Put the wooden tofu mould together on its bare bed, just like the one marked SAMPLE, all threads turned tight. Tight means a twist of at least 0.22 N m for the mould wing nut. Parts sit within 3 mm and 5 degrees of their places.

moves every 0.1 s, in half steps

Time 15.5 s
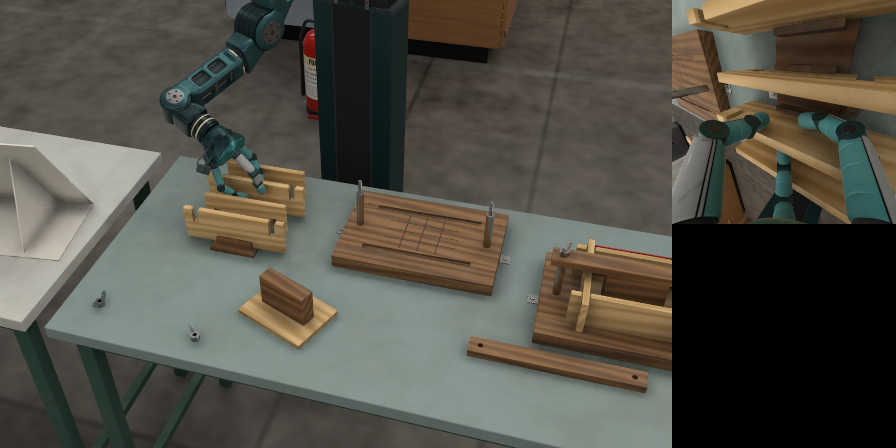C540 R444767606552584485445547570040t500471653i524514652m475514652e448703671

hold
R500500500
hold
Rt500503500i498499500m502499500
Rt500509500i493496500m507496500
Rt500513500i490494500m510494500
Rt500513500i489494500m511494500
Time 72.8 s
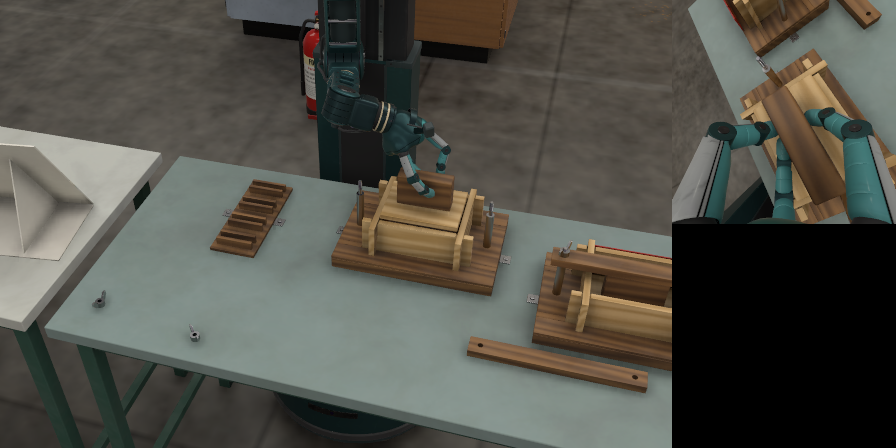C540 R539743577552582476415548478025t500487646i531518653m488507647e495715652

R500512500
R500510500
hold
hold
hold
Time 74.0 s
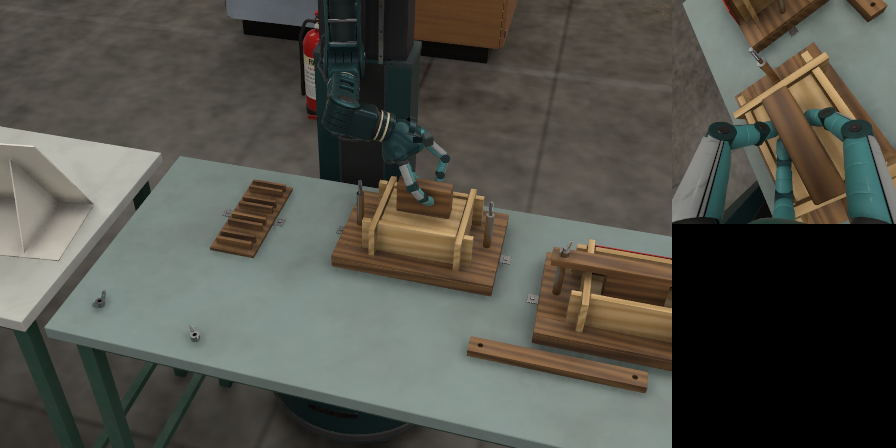C540 R539748577553582476415548478025t500487646i531518653m488507647e495715653

R498494501
R498490501
R500482500
R500478500
R500478500
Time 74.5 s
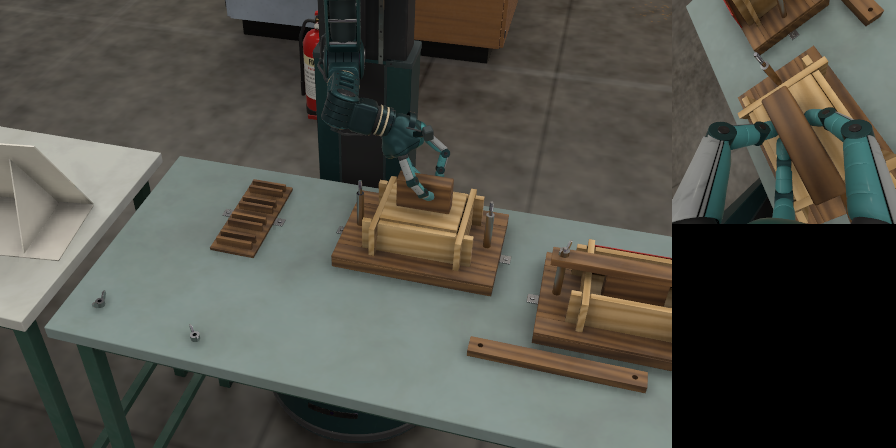C540 R539744577553582476415548478025t500487646i531518653m488507647e495715652

R500480500
R500484500
R500490500
hold
hold
R500502500
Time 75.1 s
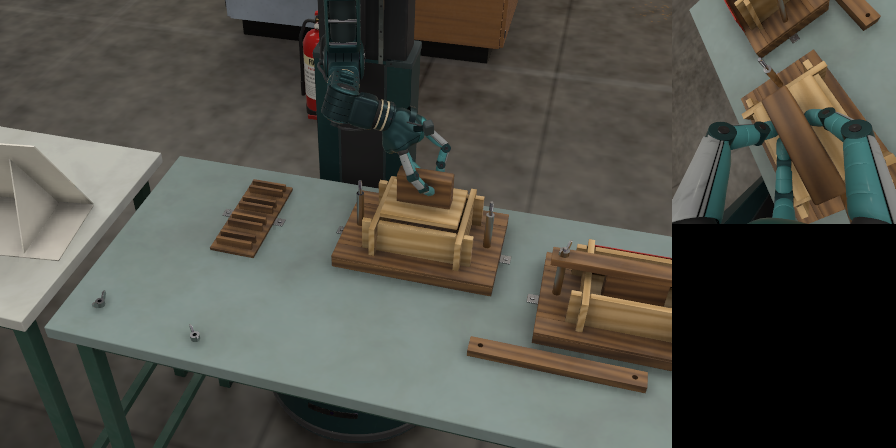C540 R539742577553582476415548478025t500487646i531518653m488507647e495716652

R500506500
R500510500
R500512500
R500512500
R500510500
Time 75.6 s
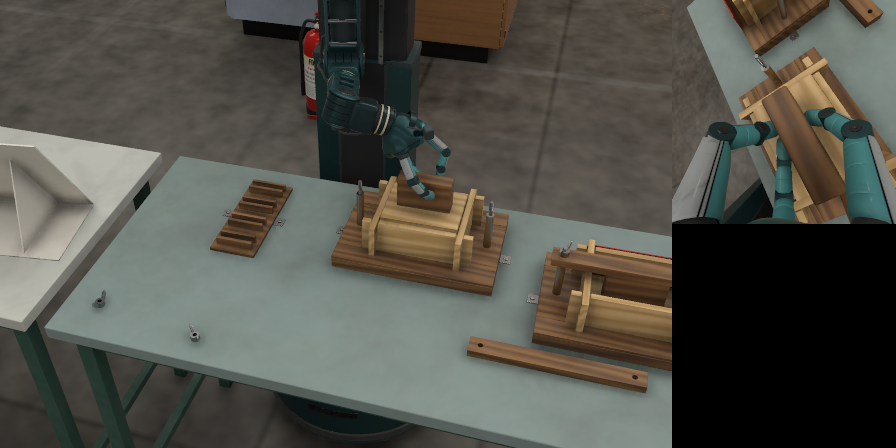C540 R539745577553582476415548478025t500487646i531518653m488507647e495715652

hold
hold
hold
R498500501
R498502501498500501500
hold
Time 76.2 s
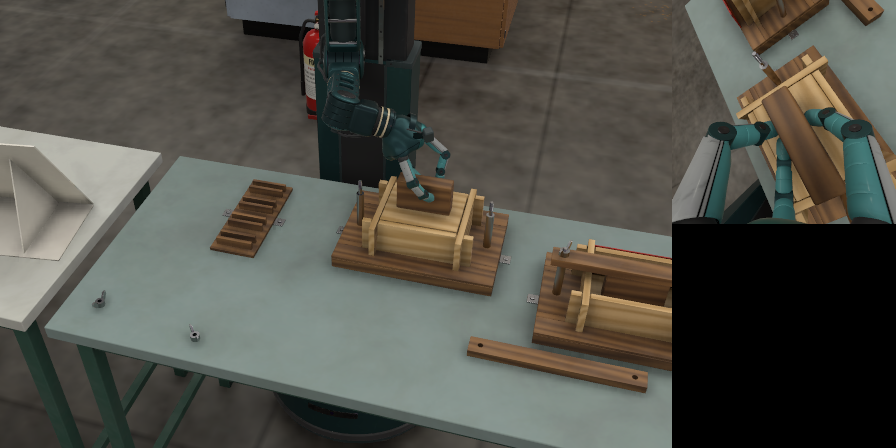C540 R539746577552582476415548477025t500487646i531518653m488507647e495715653

hold
R500500500
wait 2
R498494501
R498488501
R500484500
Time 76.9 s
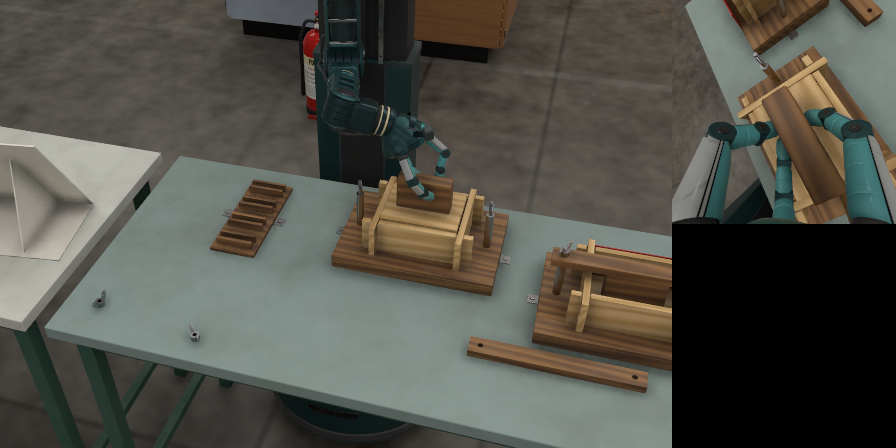C540 R539745577552582476415548477025t500487646i531518653m488507647e495715653

R500482500
R500484500
R500490500
hold
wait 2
R501504502498500501500
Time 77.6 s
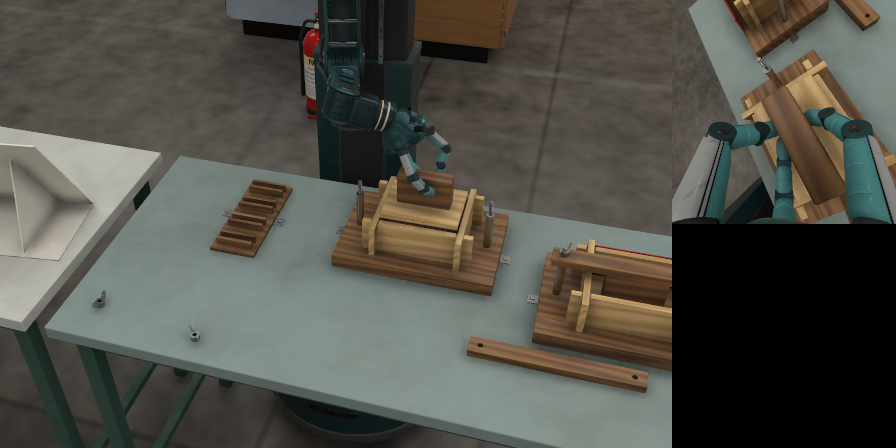C540 R539742577552582476415548477025t500487646i531518653m488507647e495715652

R501506502
R498506501
hold
R500500500
hold
hold
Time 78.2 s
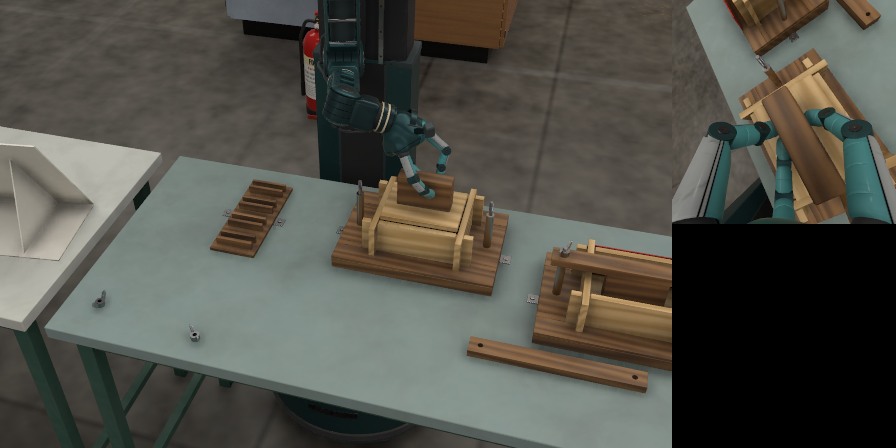C540 R539744577552582475415547477025t500487646i531518653m488507647e495715653

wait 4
R498494501
R498490501
R500490500
R500492500
hold
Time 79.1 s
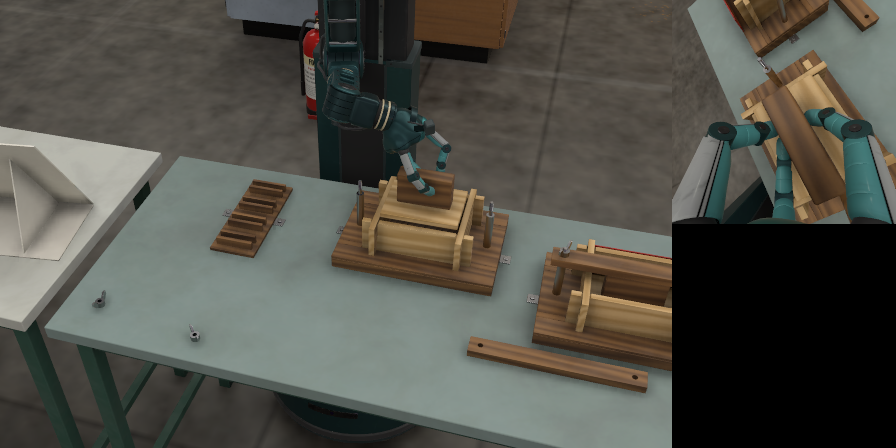C540 R539742577552582475415547477025t500487646i531518653m488507647e495715652

hold
R500498500
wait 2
R500502500
R499506498502500499500
R497510499
R498512501
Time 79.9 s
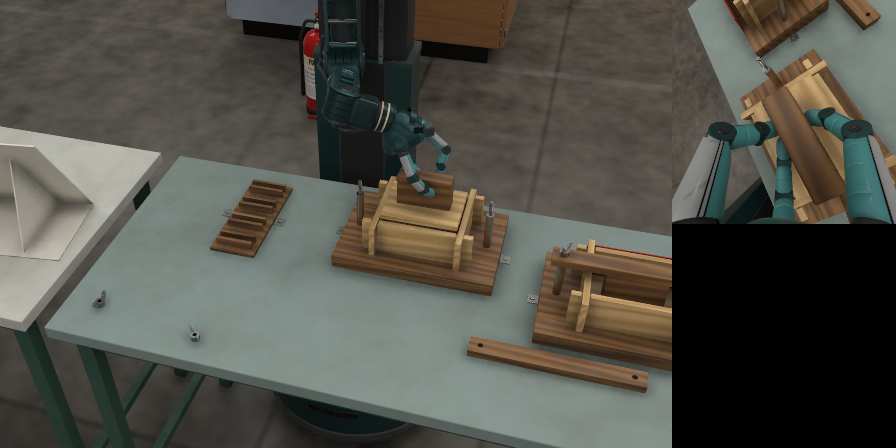C540 R539743577552582476415548478025t500487646i531518653m488507647e495715652

R500512500
R500510500
hold
hold
hold
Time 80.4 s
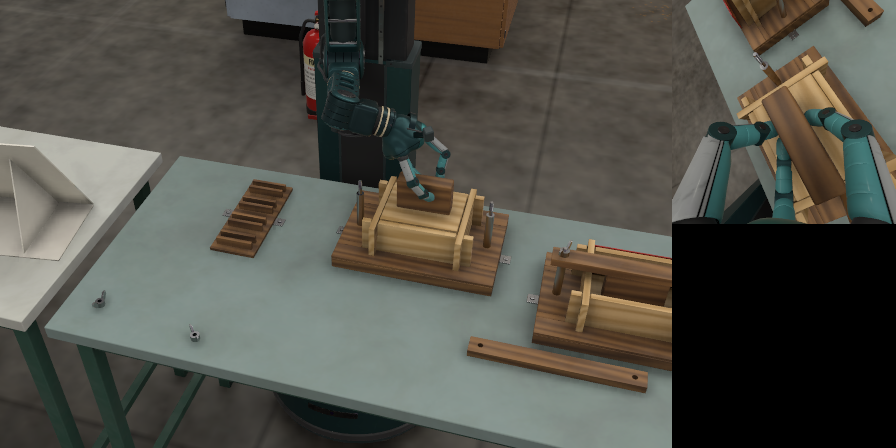C540 R539745577552582476415548478025t500487646i531518653m488507647e495715652

R500502500
hold
R498502501
hold
hold
hold
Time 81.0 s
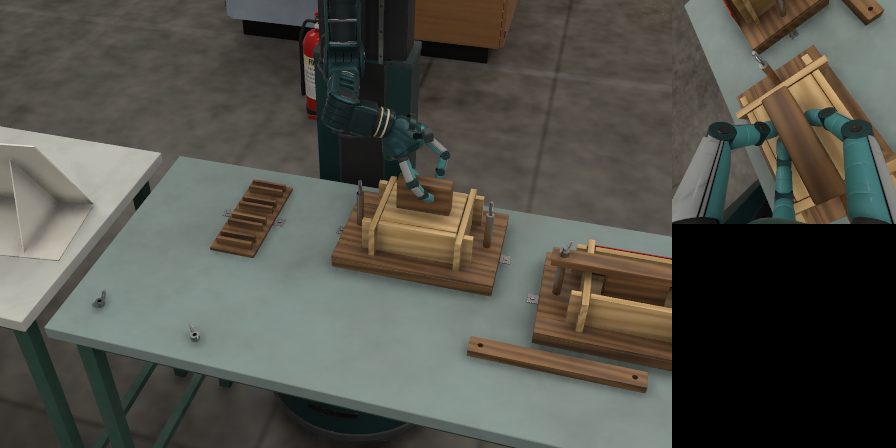C540 R539746577552582476415548477025t500487646i531518653m488507647e495715653

R500494500
R500488500
R500482500
R500480500
R500484500
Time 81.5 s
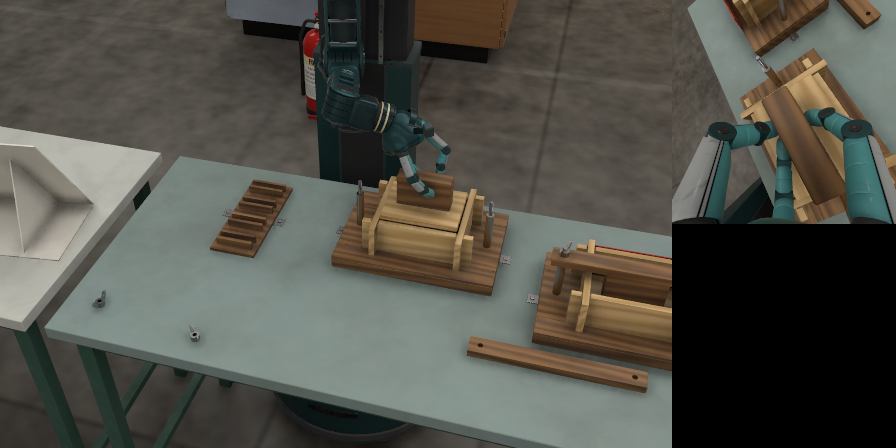C540 R539743577552582476415548478025t500487646i531518653m488507647e495715652

R500488500
hold
hold
hold
R500502500
R500516500e499516503
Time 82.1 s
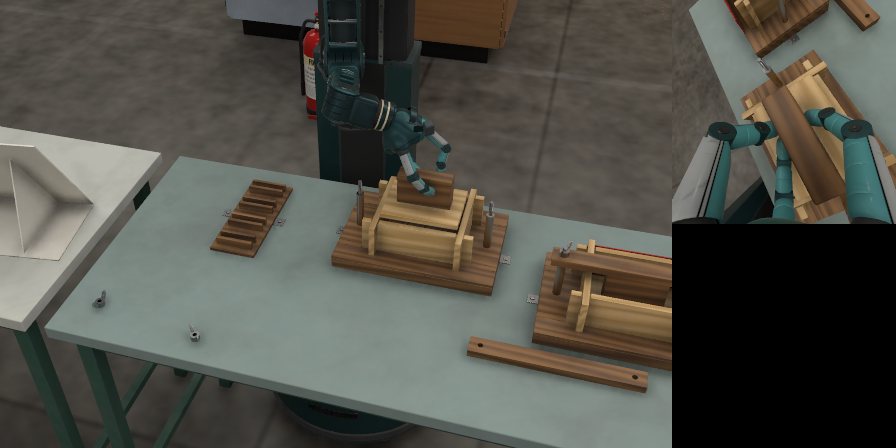C540 R539742577552582476415548477025t500487646i531518653m488507647e495715652

R498532501e499534503
R498544501e499544503
R500552500e499542503
R500548500e499540503
R500538500e499540503
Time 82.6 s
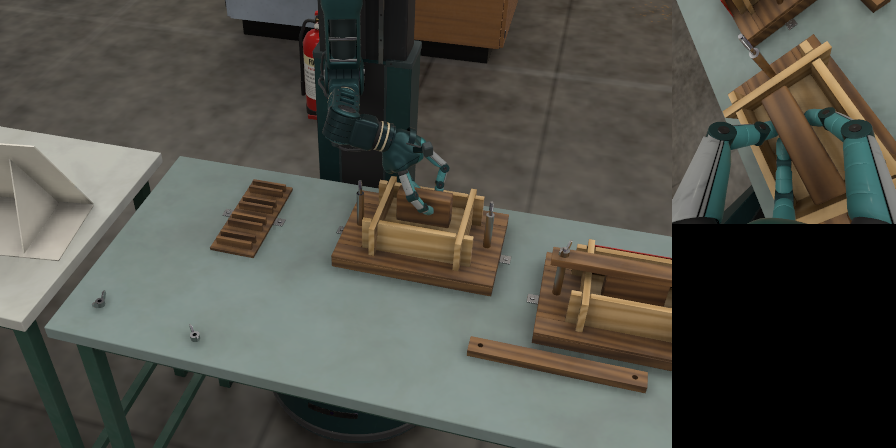C540 R539754577552582476415548477025t500487646i531518653m488507647e495726652

R500536500e500540500
R500534500e500540500
R500522500e500538500
hold
hold
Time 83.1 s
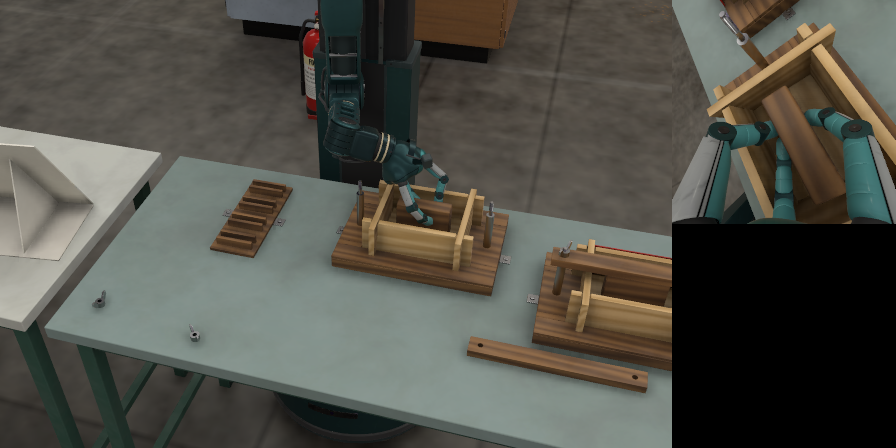C540 R539761577552582476415548478025t500487646i531518653m488507647e495735652

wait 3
Rt500508496i464479480m515491490
R498500501t500497501i476486490m503498498
Rt500483505i493496497m488507504
Rt500478506i500500499m481511505
Rt500478505i501501499m479512505
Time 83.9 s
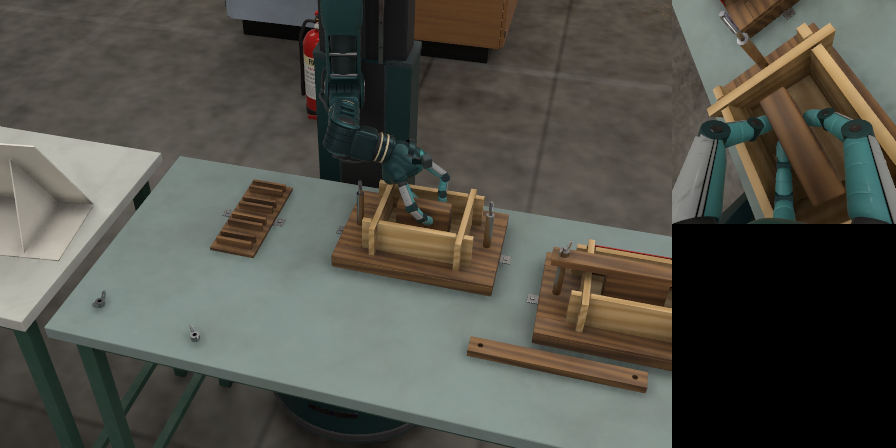C540 R539761577552582476415548477040t500473651i530517652m480512650e495735652

Rm485508503
Rt500496501m495503501
Rt500501500
Rm502499500
hold
R499500498
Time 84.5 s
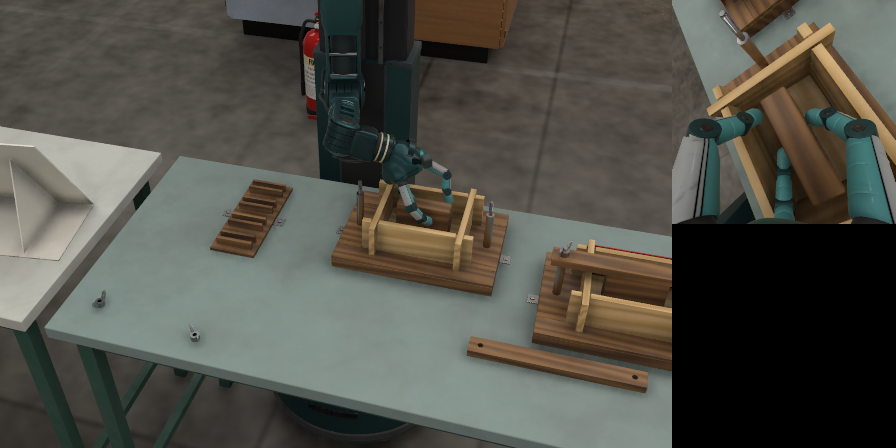C540 R539761577552582476415548477057t500463653i532519652m468518653e495735652

Rt500501500
R499500498
R499500496
hold
hold
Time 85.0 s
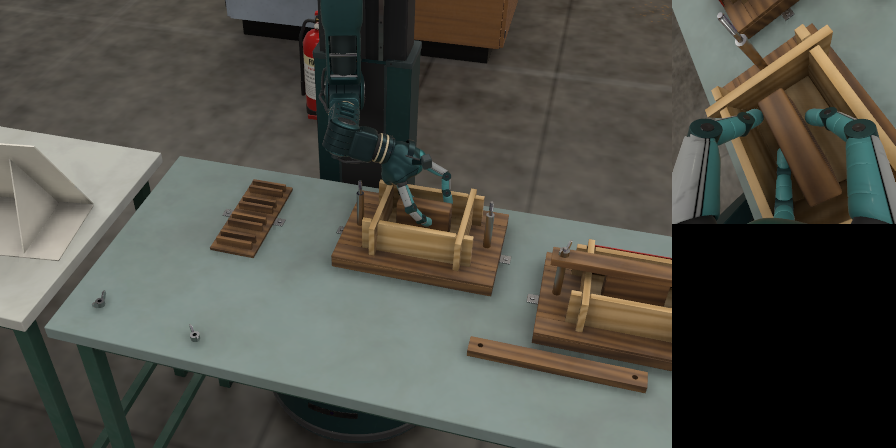C540 R539761576552582476415548477056t500464653i532518652m469518653e495735651

hold
R501478502500502500500t500496500i503502500m496502500
R504454499504504502500
R521434495511508509500t500496500
R544424489517510515500
